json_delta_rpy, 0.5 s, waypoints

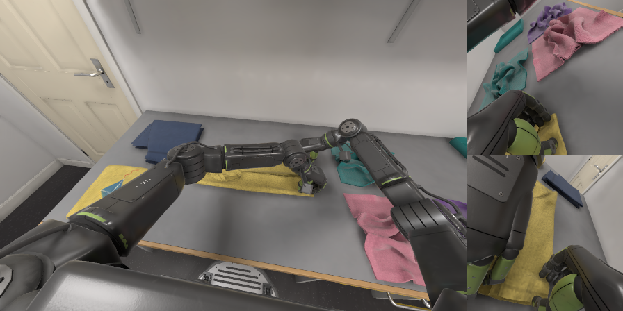R 563 -212 818, 1 1 -100, 18 98 1, 30, tips 15 22 125, 21 67 126, 4 68 126, -13 66 122, -28 69 109. L 427 -219 818, 0 -1 -100, -18 98 -1, 27, tips 15 -26 124, 21 -68 125, 4 -68 125, -13 -68 121, -28 -68 109. Base. Head 9 49. Camera 100 9 1347, 65 10 -75, 15 -99 0

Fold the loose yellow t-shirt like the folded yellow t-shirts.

{"right": {"position": {"x": 0.5, "y": 10.2, "z": -4.0}, "rotation": {"roll": 0.4, "pitch": 0.6, "yaw": -0.1}, "grip": 0.12, "thumb": {"thumb_x": 0.9, "thumb_y": 5.5, "thumb_z": 0.3}, "index": {"index_x": -0.1, "index_y": -12.1, "index_z": 0.0}, "middle": {"middle_x": 0.0, "middle_y": -11.3, "middle_z": 0.0}, "ring": {"ring_x": 0.0, "ring_y": -11.8, "ring_z": -0.2}, "little": {"little_x": 0.1, "little_y": -10.0, "little_z": 0.0}}, "left": {"position": {"x": -1.5, "y": 9.9, "z": -2.0}, "rotation": {"roll": 0.3, "pitch": 0.2, "yaw": 0.0}, "grip": 0.12, "thumb": {"thumb_x": 0.2, "thumb_y": -7.8, "thumb_z": 0.0}, "index": {"index_x": 0.0, "index_y": 10.1, "index_z": 0.2}, "middle": {"middle_x": -0.1, "middle_y": 9.0, "middle_z": 0.2}, "ring": {"ring_x": 0.1, "ring_y": 9.7, "ring_z": 0.1}, "little": {"little_x": 0.9, "little_y": 9.8, "little_z": 0.0}}, "base": {"forward": -0.1, "left": 0.0, "turn_left": 0.0}, "head": {"pan": 0.1, "tilt": -0.1}}
